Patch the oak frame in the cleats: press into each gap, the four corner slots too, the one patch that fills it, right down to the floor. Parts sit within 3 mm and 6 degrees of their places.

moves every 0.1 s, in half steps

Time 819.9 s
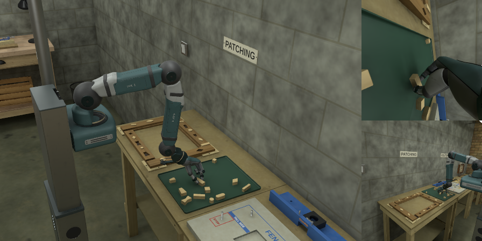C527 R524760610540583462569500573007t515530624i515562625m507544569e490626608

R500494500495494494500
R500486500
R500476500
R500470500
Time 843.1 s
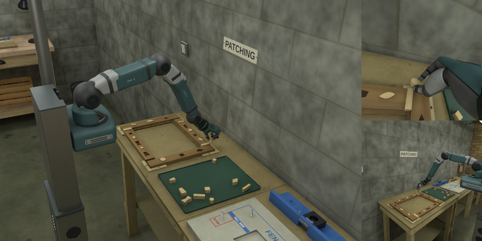C527 R543750694496592539599500512005t517532625i515561626m506544568e478628640

R446500613502482501500t500504499
R441500610502482501500
R436500609503482500500
R432498608503482500500
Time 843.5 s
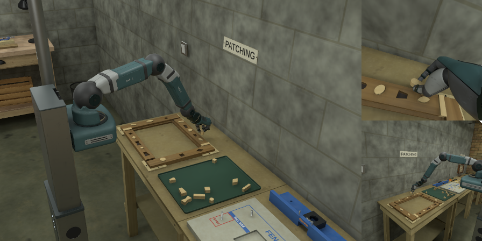C527 R531750716490591539597500525005t517532625i515561626m506544568e471632650

R429500606502482501500
R427500598502482501500
R432500587503484500500t499505499
R448506561503488500500
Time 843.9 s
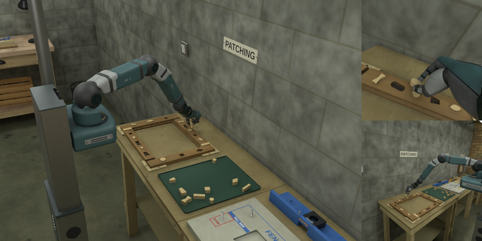C527 R516750736485591538593500537005t516532625i515561626m506544568e463636659

R467512538
R483514517502498501500
R494512505
hold
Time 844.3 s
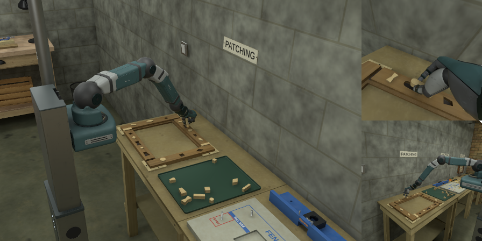C527 R512753741483591539592500539005t515532625i515561626m506544568e461639661

R500502500
hold
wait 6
R497504508
R493508517502500501500
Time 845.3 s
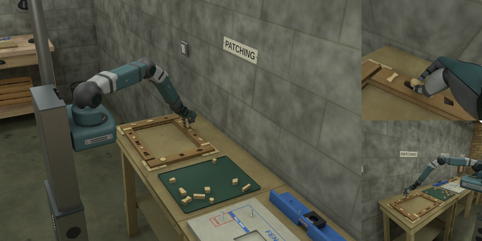C527 R512753741483591539592500539005t515532625i515561626m506544568e460640661

R490512522503500502500
R491512520
R494508513
R498504506
